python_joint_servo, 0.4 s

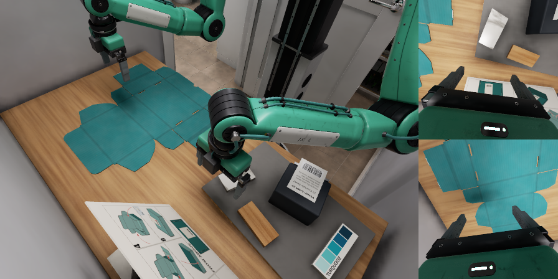R joints 9 -3 10 107 -5 -115 -11, 496 -296 168, 0 0 -100, 0 100 0, 110. L joints 21 25 -35 100 32 -103 37, 519 195 146, 0 0 -100, 0 100 0, 110. Torso joints 871. Base. Camera 753 360 642, -46 -41 -78, -72 69 6
right.servo_j([0.161, -0.056, 0.172, 1.860, -0.090, -2.006, -0.200])
right.gripper.move(0.110)
left.servo_j([0.367, 0.428, -0.616, 1.751, 0.566, -1.791, 0.651])
left.gripper.move(0.110)
torso.move(0.871)
base.move(0.000, 0.000, 0.000)

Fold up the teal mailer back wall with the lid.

right.servo_j([0.159, -0.055, 0.173, 1.863, -0.089, -2.006, -0.201])
left.servo_j([0.366, 0.428, -0.617, 1.754, 0.564, -1.792, 0.653])
base.move(0.015, 0.012, -0.008)
